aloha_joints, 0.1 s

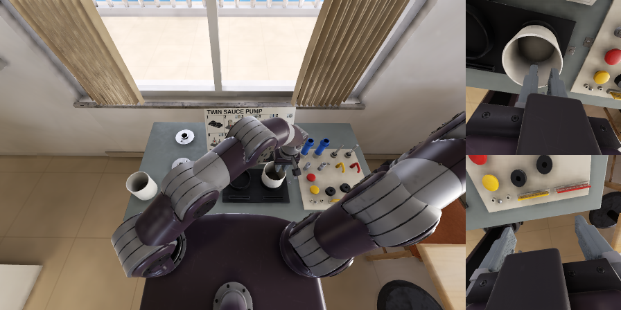R joints 58 23 31 89 0 37 -57, 274 -530 212, 0 0 -100, -1 -100 0, 94. L joints -50 58 10 65 0 46 51, 388 -211 144, 0 0 -100, 0 -100 0, 19. Torso joints 807. Base. Head 0 58. Camera 10 -4 860, 53 0 -85, 0 -100 0
[-0.881, 1.020, 0.177, 1.140, 0.001, 0.805, 0.883, 0.20, 1.008, 0.405, 0.535, 1.562, -0.003, 0.643, -1.000, 1.00, 0.807, 0.000, 0.000, 0.000, 0.001, 1.014]

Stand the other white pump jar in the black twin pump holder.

[-0.815, 0.859, 0.275, 1.347, 0.001, 0.664, 0.818, 0.38, 1.007, 0.404, 0.535, 1.563, -0.003, 0.642, -1.000, 1.00, 0.807, 0.000, 0.000, 0.000, 0.001, 1.014]
